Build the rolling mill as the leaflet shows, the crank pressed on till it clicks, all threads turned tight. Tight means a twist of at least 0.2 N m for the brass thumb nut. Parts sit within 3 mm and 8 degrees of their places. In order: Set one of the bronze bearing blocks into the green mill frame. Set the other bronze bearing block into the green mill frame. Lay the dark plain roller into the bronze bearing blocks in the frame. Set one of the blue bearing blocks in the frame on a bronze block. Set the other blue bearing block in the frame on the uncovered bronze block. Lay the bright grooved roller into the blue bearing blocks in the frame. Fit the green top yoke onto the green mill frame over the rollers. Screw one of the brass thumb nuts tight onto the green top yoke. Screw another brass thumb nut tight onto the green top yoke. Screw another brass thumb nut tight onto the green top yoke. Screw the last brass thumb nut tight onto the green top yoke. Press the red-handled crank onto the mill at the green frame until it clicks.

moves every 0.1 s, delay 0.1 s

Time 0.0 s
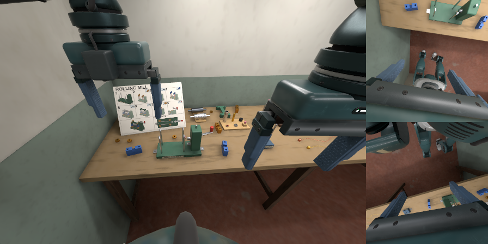C536 R541544278501600500400501502110e614502266 L472535303501600500600499499110e402495279 E501536

hold
R500503500 L500503500
R500510500e500509500 L500510500e500509500
R500518500e500518500 L500518500e500518500
R500522500e500523500 L500522500e500523500
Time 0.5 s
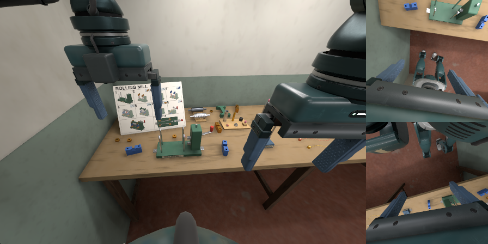C536 R541545278501600500400501502110e614502266 L472536303501600500600499499110e402495279 E501536

R500519500e500521500 L500519500e501521500
R500513500e500515499 L500513500e501515499
hold
hold
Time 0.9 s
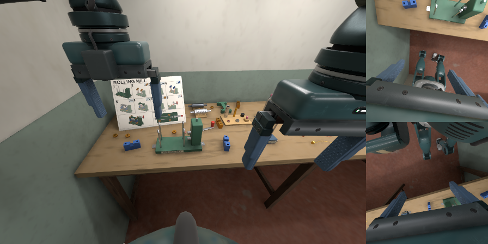C537 R541544278501600500400501502110e614502265 L472535303501600500600499499110e402495278 E501536

hold
hold
hold
L500500516
L500499534
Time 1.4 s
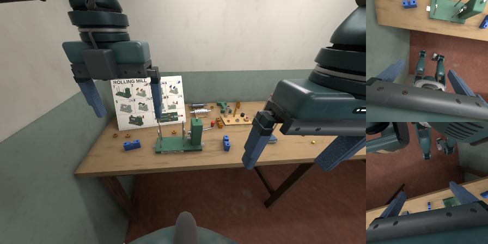C536 R541544278501600500400501502110e614502266 L472535303501600500600499499110e402495280 E501536

L501498553e518504518
L501497564e525504521
L501496568e531505524
L500497566e534507524
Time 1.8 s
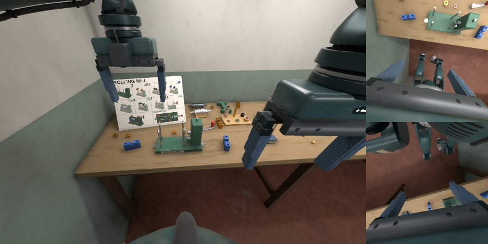C536 R541544278501600500400501502110e614502266 L472534326501600500600499499110e412497288 E501536

L500498554e531506519
L500499538501500501500
L501498519
L500499506
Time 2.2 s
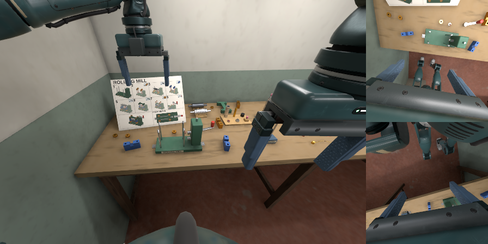C537 R541544278501600500400501502110e614502265 L472533346500600499600500499110e423499294 E501536

hold
hold
hold
B502498502
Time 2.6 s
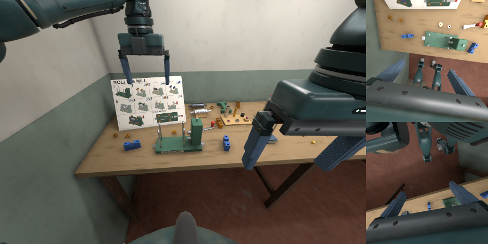C536 R541544278501600500400501502110e614502266 L472533347500600500600500499110e423499294 E501536

B505494506
B509489510
B513484514
B517480518
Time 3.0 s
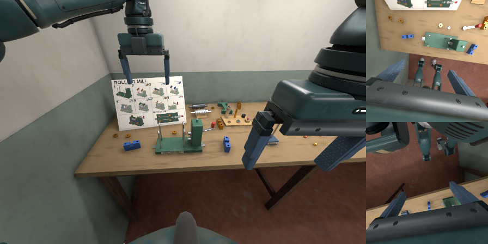C536 R541544278501600500400501502110e615502267 L472533347500600500600500499110e423499295 E501536

B520477522
B522474526
B525471529
B528468531
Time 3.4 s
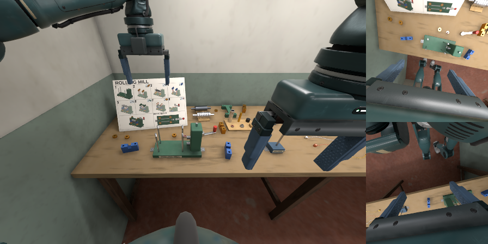C536 R541544278501600500400501502110e615502268 L472533347500600500600500499110e424499295 E501536

B530466532
B531464534
B532463536
B533462536
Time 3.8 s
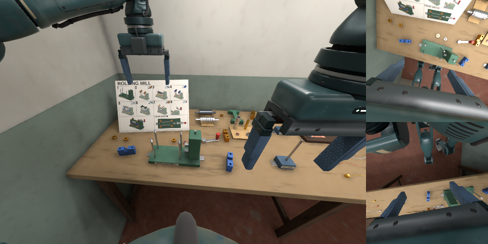C536 R541544278501600500400501502110e615502269 L472533347500600500600500499110e424499295 E501536

B533462536
B533463536
B532464535
B530466533
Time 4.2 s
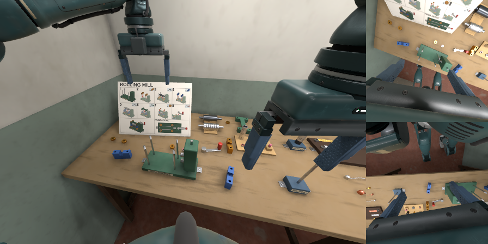C536 R541544278501600500400501502110e615502269 L472533347500600500600500499110e424499295 E501536

B528467531
L500500500 B526470529
B524472527
B521476523
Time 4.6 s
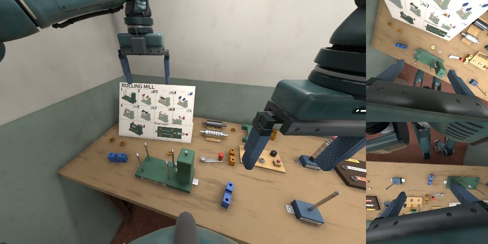C536 R541544278501600500400501502110e615502268 L472533347500600500600500499110e423499295 E501536

B517480520
B513484516
B510488512
B507492507
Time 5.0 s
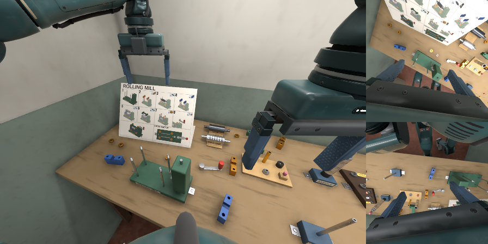C537 R541544278501600500400501502110e614502266 L472533347500600500600500499110e423499294 E501536

hold
hold
hold
hold
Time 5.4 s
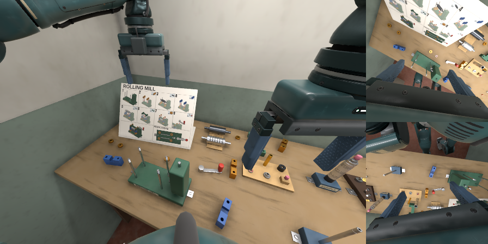C536 R541544278501600500400501502110e614502266 L472533347500600500600500499110e423499294 E501536

hold
E500501
E503513
E508533
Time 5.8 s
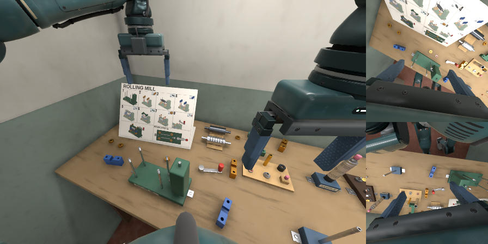C537 R541544278501600500400501502110e614502266 L472533347500600500600500499110e423499294 E501536

E512549
E511546
hold
hold
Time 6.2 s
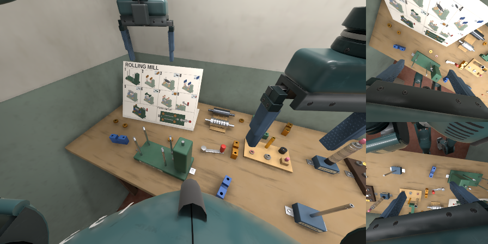C547 R543540278501600500400501506110e615498263 L477529350500600500600500495110e426495299 E504546

hold
hold
hold
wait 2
R504492509498508500488
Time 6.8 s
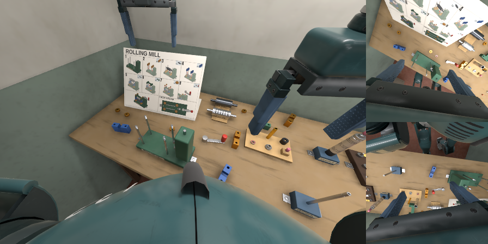C548 R544540278501600500400501507110e616497262 L478528350500600500600500494110e426495300 E504548

R508486520496517501500
R513495535494529502500
R517511546492540503500e505511504
R518525549491545505500e507516504
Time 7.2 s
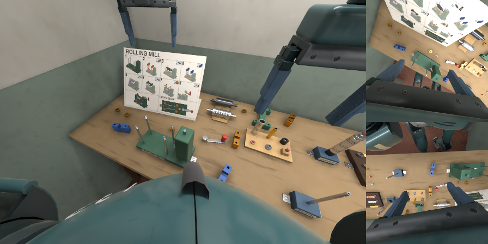C548 R548537288497600493407500537098e617500264 L478528350500600500600500494110e426495300 E504548

R516535547492547507500e510519502
R514543544493547508500
R512550541495547509500
R510556537497546510500
